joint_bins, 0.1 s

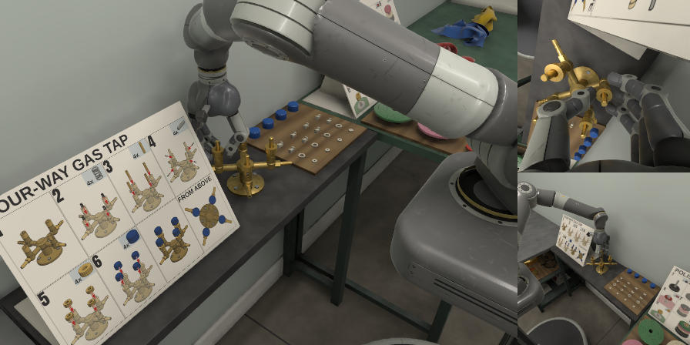R joints -45 59 -64 97 -100 -76 141, 632 25 114, -1 0 -100, 92 40 -1, 24, tips 0 -24 175, 30 14 176, 0 24 178, -30 15 176. Torso joints 755. Base. Camera 8 666 727, 49 -62 -61, -79 -62 0

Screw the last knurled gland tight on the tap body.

128 128 128 128 128 128 128 46 128 127 128 128 129 128 128 129 128 128 129 128 128 128 128 128
